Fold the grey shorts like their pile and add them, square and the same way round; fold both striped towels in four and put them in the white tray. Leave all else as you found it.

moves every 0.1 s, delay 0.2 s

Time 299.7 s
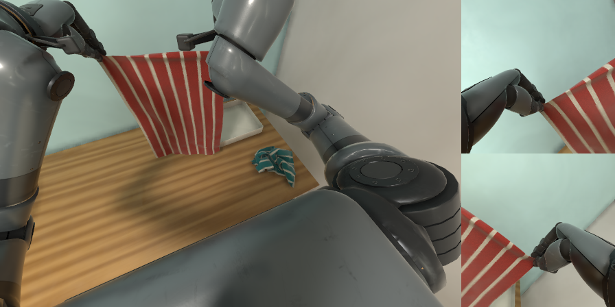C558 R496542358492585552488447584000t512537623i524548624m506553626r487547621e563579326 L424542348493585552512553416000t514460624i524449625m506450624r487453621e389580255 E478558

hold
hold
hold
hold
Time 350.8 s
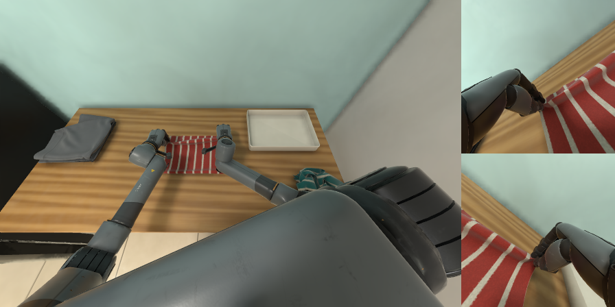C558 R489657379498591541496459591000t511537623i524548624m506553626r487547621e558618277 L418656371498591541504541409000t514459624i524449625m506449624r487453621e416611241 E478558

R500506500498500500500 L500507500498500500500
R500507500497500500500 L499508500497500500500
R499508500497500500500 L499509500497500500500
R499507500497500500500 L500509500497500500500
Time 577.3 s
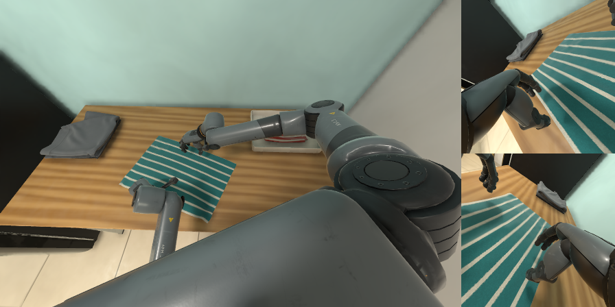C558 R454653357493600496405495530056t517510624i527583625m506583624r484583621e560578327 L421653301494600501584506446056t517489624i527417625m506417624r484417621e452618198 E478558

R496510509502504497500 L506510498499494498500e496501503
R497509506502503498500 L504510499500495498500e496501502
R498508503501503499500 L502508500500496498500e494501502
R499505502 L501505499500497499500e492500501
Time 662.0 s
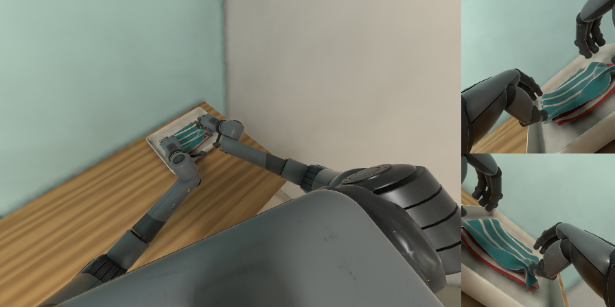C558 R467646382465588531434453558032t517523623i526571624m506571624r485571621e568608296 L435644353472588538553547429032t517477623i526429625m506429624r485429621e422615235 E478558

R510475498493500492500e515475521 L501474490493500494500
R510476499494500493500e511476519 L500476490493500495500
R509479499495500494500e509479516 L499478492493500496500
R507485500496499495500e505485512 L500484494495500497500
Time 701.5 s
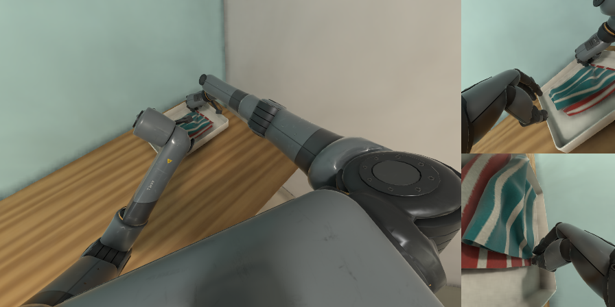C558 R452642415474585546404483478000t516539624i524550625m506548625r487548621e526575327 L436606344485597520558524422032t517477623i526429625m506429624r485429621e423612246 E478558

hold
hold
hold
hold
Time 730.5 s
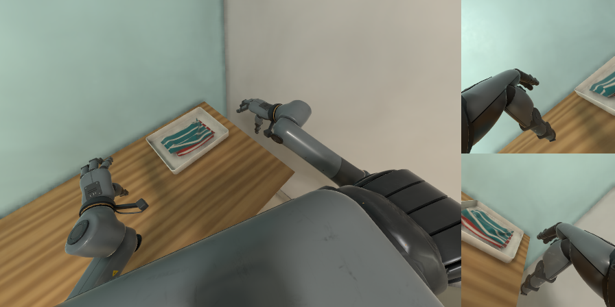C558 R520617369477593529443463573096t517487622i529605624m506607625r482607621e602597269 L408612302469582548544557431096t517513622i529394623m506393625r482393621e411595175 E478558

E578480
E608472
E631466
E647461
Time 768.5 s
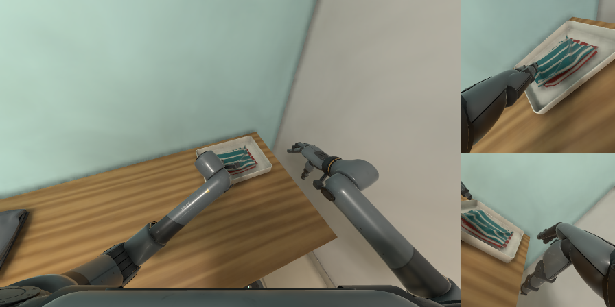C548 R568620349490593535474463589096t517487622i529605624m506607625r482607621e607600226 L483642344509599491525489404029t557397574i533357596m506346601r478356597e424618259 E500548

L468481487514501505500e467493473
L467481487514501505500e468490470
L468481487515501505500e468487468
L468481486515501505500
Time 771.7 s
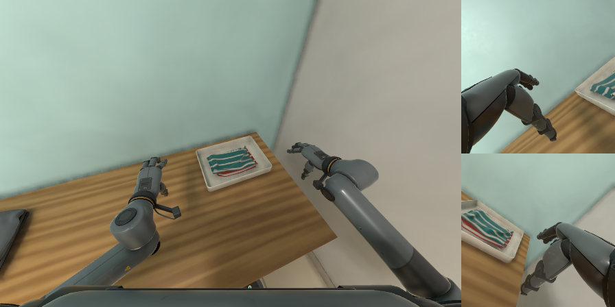C548 R568620349490593535474463589096t517487622i529605624m506607625r482607621e607600226 L439615329489582556515557420096t517513622i529394623m506393624r482392621e388593214 E500548

hold
hold
hold
hold
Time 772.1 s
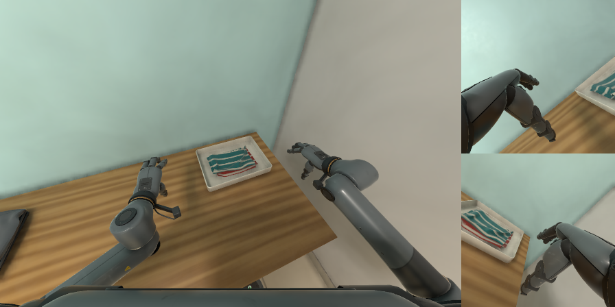C548 R568620349490593535474463589096t517487622i529605624m506607625r482607621e607600226 L439615329489582556515557420096t517513622i529394623m506393624r482393621e388593214 E500548

hold
hold
hold
hold
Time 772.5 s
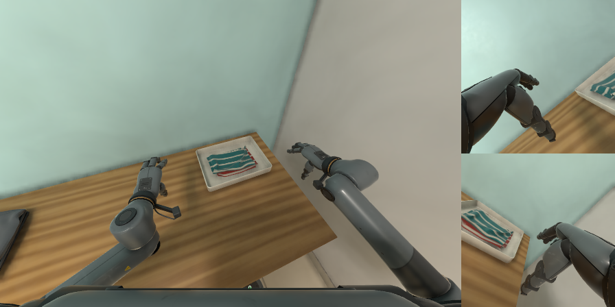C548 R568620349490593535474463589096t517487622i529605624m506607625r482607621e607600226 L439615329489582556515557420096t517513622i529394623m506393624r482393621e388593214 E500548

hold
hold
hold
hold
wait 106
done
